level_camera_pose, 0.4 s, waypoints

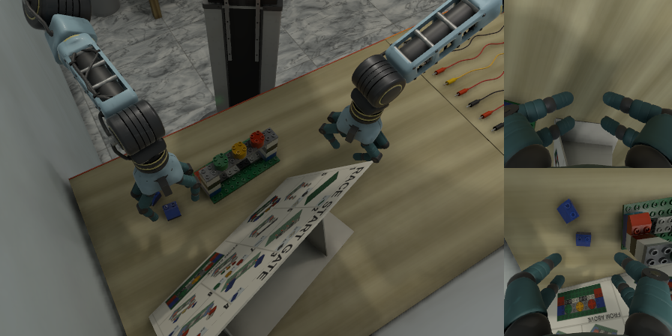R -161 697 309, 7 99 -11, 88 -1 48, 72, tips 18 -44 131, 19 44 131, -19 44 131, -19 -44 131. L 218 710 437, 0 100 0, 82 0 -57, 33, tips 19 25 109, 19 -24 109, -19 -25 109, -19 24 109. Base. Camera 792, 0 88 48, 100 0 0
R460674327507599489588499548072t500500500i500500500m500500500r500500500 L554678359500600500582500443033t500500500i500500500m500500500r500500500 B500500500

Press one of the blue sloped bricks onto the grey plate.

R458686326506599487591500541072t500499500 Lm500499500r500501500
